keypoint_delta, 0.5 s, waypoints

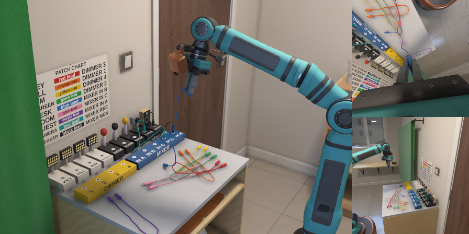R 58 535 1418, -22 97 -14, 54 0 -84, 11. Camera 949, 1 41 91, 100 -2 0

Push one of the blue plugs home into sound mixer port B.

R521369491474491509448490522
